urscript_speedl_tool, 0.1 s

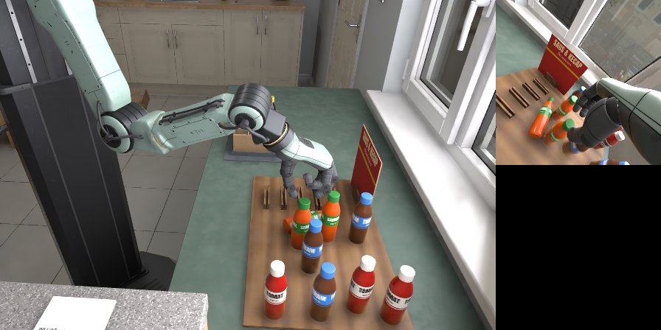R 137 499 649, 5 100 1, 99 -5 16, 36, tips 20 29 149, 30 84 150, 8 83 150, -13 48 80. Base. Camera 1467, 1 55 83, 100 -1 0

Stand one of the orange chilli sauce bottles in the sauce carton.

speedl(in_tool([0.006, 0.000, 0.063, 0.00, 0.00, 0.00]), a=5)
rq_move(194)
set_thumb([0.000, 0.030, 0.000])
set_index([0.000, -0.030, 0.000])
set_middle([0.000, -0.030, 0.000])
set_ring([0.000, 0.000, 0.000])
set_base([0.000, 0.000, 0.00])
